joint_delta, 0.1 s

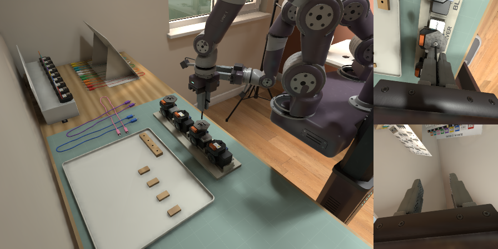R joints -39 43 40 97 1 -89 -1, 475 143 193, 79 61 -1, -61 79 -1, 50. L joints 35 4 27 120 -1 28 148, 291 354 191, -1 0 -100, 4 -100 -1, 8. Torso joints 759. Base. Camera -256 793 657, 65 -44 -62, -56 -83 0

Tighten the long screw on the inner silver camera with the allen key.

R500500500500501500500500 L503506506499499489511492 B500500500
